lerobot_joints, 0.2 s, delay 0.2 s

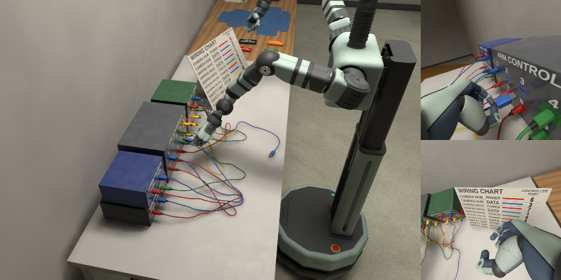R joints 153 62 39 91 63 -43 3, 481 -318 1156, -9 84 -53, 65 -35 -68, 14, tips 14 20 91, 14 58 91, 6 36 62, -8 34 55. L joints 107 -5 14 77 54 5 96, 634 264 902, 60 2 -80, 1 -100 -1, 0, tips 14 -30 91, 16 -44 92, 6 -37 53, -8 -36 47. Torso joints 764. Base. Camera 304 1335 1867, 18 -74 -65, -97 -22 -1
{"right_j1.pos": 153.3, "right_j2.pos": 62.3, "right_j3.pos": 38.5, "right_j4.pos": 91.3, "right_j5.pos": 63.1, "right_j6.pos": -42.8, "right_j7.pos": 2.5, "right_grip.pos": 18, "right_thumb_x.pos": 14.2, "right_thumb_y.pos": 20.5, "right_thumb_z.pos": 90.9, "right_index_x.pos": 14.1, "right_index_y.pos": 58.5, "right_index_z.pos": 91.5, "right_middle_x.pos": 5.6, "right_middle_y.pos": 36.5, "right_middle_z.pos": 61.8, "right_ring_x.pos": -8.4, "right_ring_y.pos": 33.6, "right_ring_z.pos": 55.4, "left_j1.pos": 107.4, "left_j2.pos": -5.0, "left_j3.pos": 14.5, "left_j4.pos": 77.4, "left_j5.pos": 53.5, "left_j6.pos": 4.6, "left_j7.pos": 96.1, "left_grip.pos": 0, "left_thumb_x.pos": 13.8, "left_thumb_y.pos": -29.9, "left_thumb_z.pos": 90.7, "left_index_x.pos": 15.8, "left_index_y.pos": -43.8, "left_index_z.pos": 91.9, "left_middle_x.pos": 5.7, "left_middle_y.pos": -37.4, "left_middle_z.pos": 52.7, "left_ring_x.pos": -8.3, "left_ring_y.pos": -36.3, "left_ring_z.pos": 46.9, "t1.pos": 763.7, "forward.pos": 0.0, "left.pos": 0.0, "turn_left.pos": 0.0}

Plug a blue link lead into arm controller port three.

{"right_j1.pos": 153.3, "right_j2.pos": 62.2, "right_j3.pos": 38.5, "right_j4.pos": 91.3, "right_j5.pos": 63.0, "right_j6.pos": -42.8, "right_j7.pos": 2.5, "right_grip.pos": 18, "right_thumb_x.pos": 14.2, "right_thumb_y.pos": 20.4, "right_thumb_z.pos": 90.9, "right_index_x.pos": 13.7, "right_index_y.pos": 59.2, "right_index_z.pos": 91.5, "right_middle_x.pos": 5.6, "right_middle_y.pos": 36.4, "right_middle_z.pos": 61.9, "right_ring_x.pos": -8.4, "right_ring_y.pos": 33.4, "right_ring_z.pos": 55.3, "left_j1.pos": 105.8, "left_j2.pos": -5.4, "left_j3.pos": 14.6, "left_j4.pos": 69.3, "left_j5.pos": 54.4, "left_j6.pos": -5.3, "left_j7.pos": 91.4, "left_grip.pos": 0, "left_thumb_x.pos": 15.0, "left_thumb_y.pos": -35.2, "left_thumb_z.pos": 88.4, "left_index_x.pos": 16.4, "left_index_y.pos": -38.8, "left_index_z.pos": 89.1, "left_middle_x.pos": 5.6, "left_middle_y.pos": -37.4, "left_middle_z.pos": 52.6, "left_ring_x.pos": -8.3, "left_ring_y.pos": -36.3, "left_ring_z.pos": 46.9, "t1.pos": 763.7, "forward.pos": -0.1, "left.pos": 0.0, "turn_left.pos": 0.0}
